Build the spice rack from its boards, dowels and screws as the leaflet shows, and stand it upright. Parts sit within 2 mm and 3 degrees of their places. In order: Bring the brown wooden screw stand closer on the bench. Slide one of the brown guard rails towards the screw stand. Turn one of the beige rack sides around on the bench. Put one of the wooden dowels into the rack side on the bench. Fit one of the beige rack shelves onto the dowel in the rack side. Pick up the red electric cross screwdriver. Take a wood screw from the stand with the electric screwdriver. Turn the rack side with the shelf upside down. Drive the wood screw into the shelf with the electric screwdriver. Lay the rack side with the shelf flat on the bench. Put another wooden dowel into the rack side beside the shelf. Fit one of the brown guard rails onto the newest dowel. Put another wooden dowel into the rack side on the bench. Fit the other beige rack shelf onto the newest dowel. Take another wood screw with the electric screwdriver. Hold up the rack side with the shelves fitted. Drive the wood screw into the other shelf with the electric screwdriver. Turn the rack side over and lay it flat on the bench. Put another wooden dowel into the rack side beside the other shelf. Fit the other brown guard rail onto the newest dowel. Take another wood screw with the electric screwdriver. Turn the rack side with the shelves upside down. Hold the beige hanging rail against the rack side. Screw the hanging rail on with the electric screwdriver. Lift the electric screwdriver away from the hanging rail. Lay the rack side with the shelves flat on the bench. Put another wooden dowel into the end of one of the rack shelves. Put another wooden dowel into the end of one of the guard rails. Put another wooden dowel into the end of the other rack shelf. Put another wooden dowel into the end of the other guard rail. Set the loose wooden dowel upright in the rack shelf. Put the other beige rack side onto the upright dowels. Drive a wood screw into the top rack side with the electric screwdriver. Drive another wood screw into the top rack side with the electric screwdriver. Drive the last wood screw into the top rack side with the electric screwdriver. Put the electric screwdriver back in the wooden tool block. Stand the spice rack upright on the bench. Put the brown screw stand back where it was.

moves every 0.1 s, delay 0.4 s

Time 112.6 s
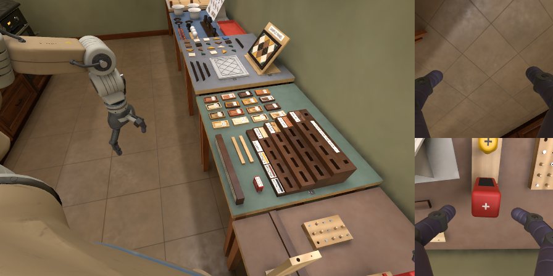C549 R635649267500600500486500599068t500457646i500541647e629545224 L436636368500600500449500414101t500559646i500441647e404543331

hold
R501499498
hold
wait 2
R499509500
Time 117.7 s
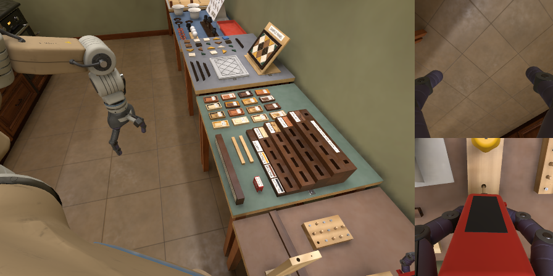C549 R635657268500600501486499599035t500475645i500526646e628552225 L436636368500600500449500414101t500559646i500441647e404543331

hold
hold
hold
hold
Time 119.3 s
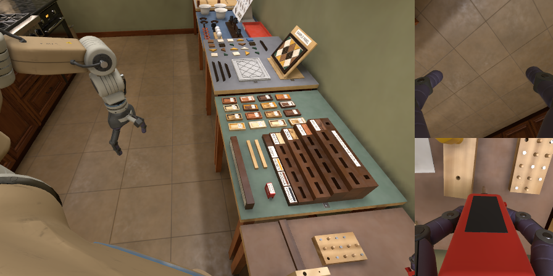C549 R635653267499600500486500599035t500475645i500526646e630550227 L436637368500600500449500414101t500559646i500441647e403543330

hold
hold
hold
R502504503500503500500
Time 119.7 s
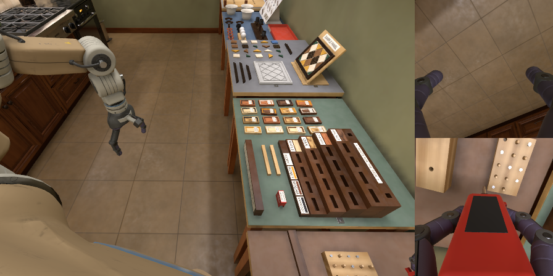C549 R635653267499600500487500599035t500475645i500526646e629550224 L436637367500600500449500414101t500559646i500441647e404543331

R504511508500505500500
R505517513501507499500
R506519514501509499500
R506516512500508499500
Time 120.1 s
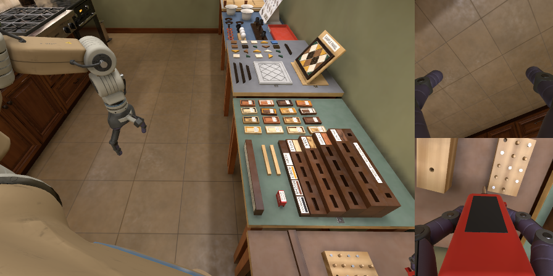C549 R635654268499600500487500599035t500475645i500526646e628551225 L436637368500600500449500414101t500559646i500441647e404543331

R504511509500505500500
R502505504501503500500
hold
hold
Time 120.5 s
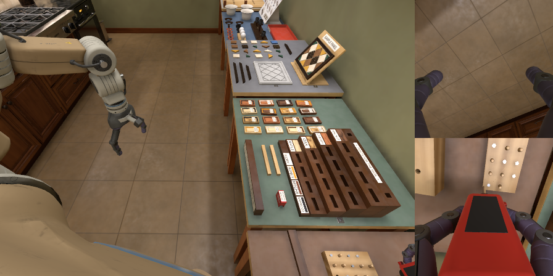C549 R638662273500600500498500600035t500475645i500526646e623558233 L436637368500600500449500414101t500559646i500441647e404543331

hold
R500502497
R500507496
R500507497
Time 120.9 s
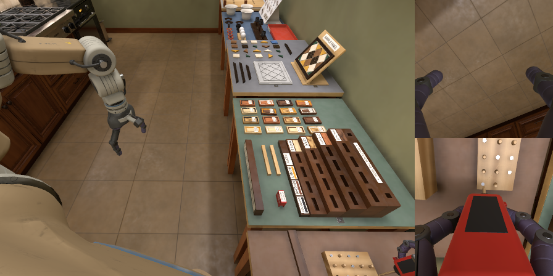C549 R639665275500600500502500600035t500475645i500526646e621560234 L436637368500600500449500414101t500559646i500441647e404543331

R500505498
R500503498
R499502498
R499501498
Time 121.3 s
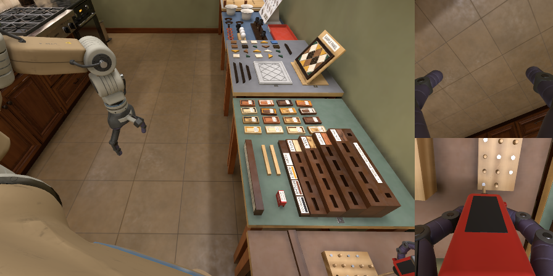C549 R639667275500600500502500600035t500475645i500526646e621563235 L436637368500600500449500414101t500559646i500441647e404543331

R499502498
hold
R500500498
hold
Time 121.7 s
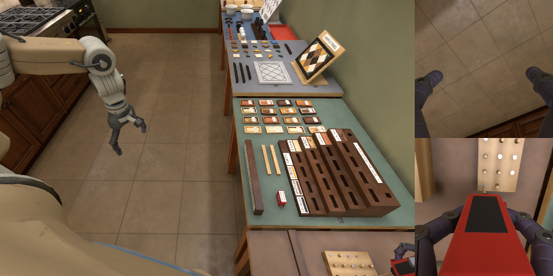C549 R639669275500600501502499600035t500475645i500526646e620564235 L436637368500600500449500414101t500559646i500441647e404543331

hold
hold
R499492498
R499483498
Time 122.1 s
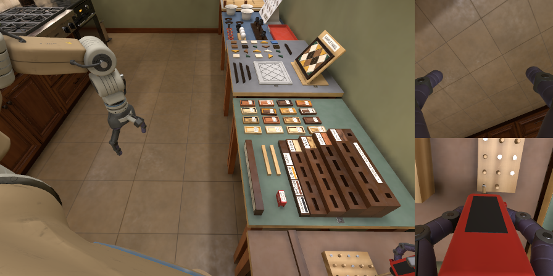C549 R639669275500600501502499600035t500475645i500526646e620564235 L436637368500600500449500414101t500559646i500441647e405543331

R500473498
R500470497
R500473497
R499479498
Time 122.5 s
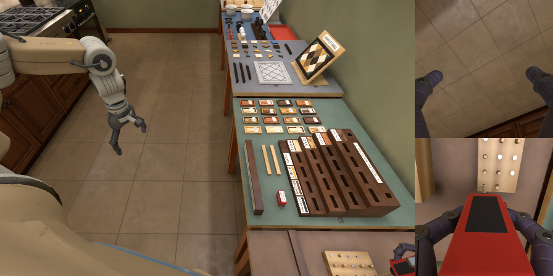C549 R639668275500600501502499600035t500475645i500526646e621562234 L436637368500600500449500414101t500559646i500441647e404543331

R499488499
hold
hold
hold
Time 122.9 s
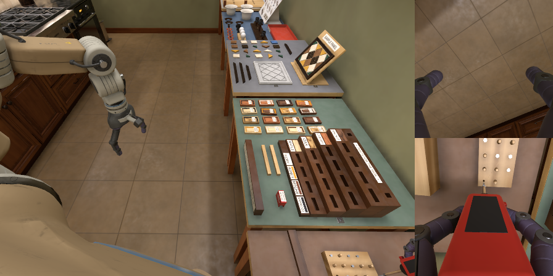C549 R639657275500600501502499600035t500475645i500526646e625555231 L436637368500600500449500414101t500559646i500441647e404543331

R494487501501497499500
R488473504501494499500e503481501
R481458508501490498500e502469501
R477449511502488497500
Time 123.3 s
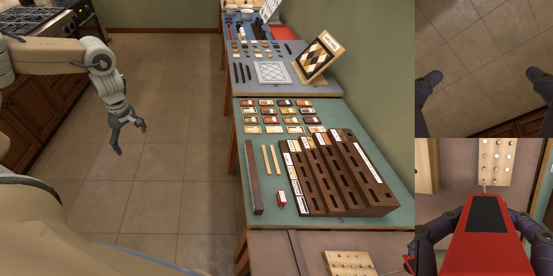C549 R639656275500600501502499600035t500475645i500526646e625554231 L436637368500600500449500414101t500559646i500441647e404543331

R474442513502486497500
R473441514502486497500
R472441514502486497500
R473441514501486497500e487461510
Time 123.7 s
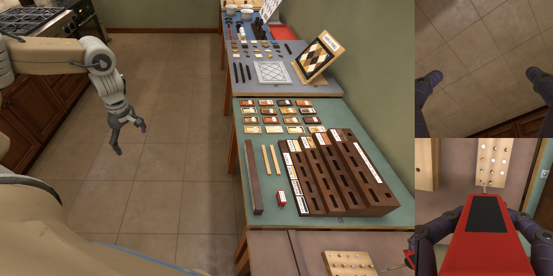C549 R633643278503600503491498600035t500475645i500526646e627543229 L436636368499600500449500414101t500559646i500441647e404543331

R473440514501485497500e482456511
R473441514502485497500e478455510
R473442514502486497500e476457507
R473441514502486497500e472457506
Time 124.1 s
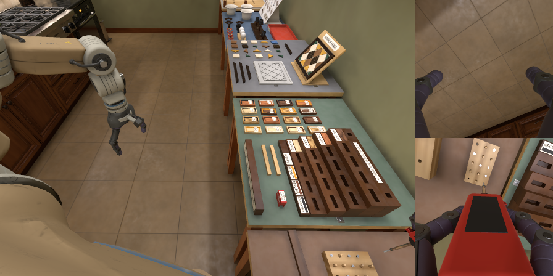C549 R622619285507600507471495595035t500475645i500526646e624528230 L436636368500600500449500414101t500559646i500441647e404543331

R473441513502486497500e469459505
R473440513502486497500e467463504
R474440514502486497500e463464502
R474441514502485497500e460466501
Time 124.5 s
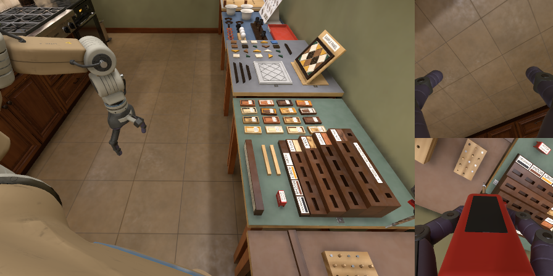C549 R611594291510599512451495587035t500475645i500526646e615509233 L436637368500600500449500414101t500559646i500441647e404543331

R475445512502486497500e462473502
R477448511502488498500e463480503
R483460508502491498500e469487504
R488471505501493499500e476491504
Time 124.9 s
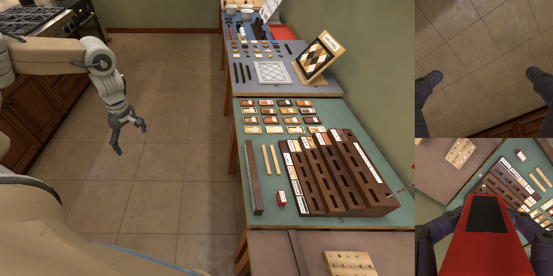C549 R599569298512598517433496574035t500475645i500526646e600493232 L436637368500600500449500414101t500559646i500441647e405543331

R495485502501496499500e487496504
R499494499e495500503
R501498497500500500500e497501503
Re497501503
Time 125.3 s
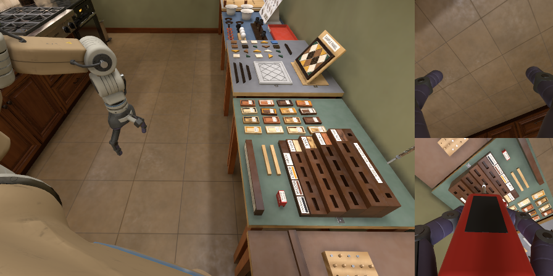C549 R591550304513597521422497562035t500475645i500526646e588485233 L437637368500600500449500414101t500559646i500441647e405543331

hold
hold
hold
hold
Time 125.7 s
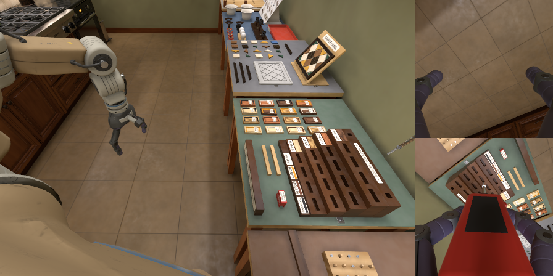C549 R590548304513597522420497560035t500475645i500526646e587485233 L437637368500600500449500414101t500559646i500441647e405543331

R501499497
hold
hold
hold
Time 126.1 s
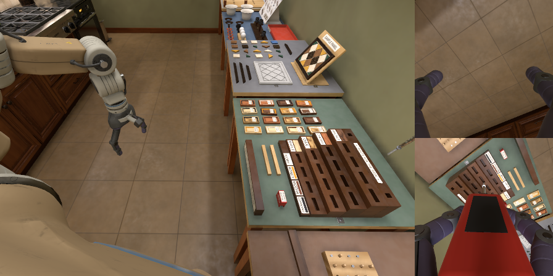C549 R590548304513597522420497560035t500475645i500526646e587485233 L437637368500600500449500414101t500559646i500441647e405543331

B500500498
B499499493
B497499485
B496498475
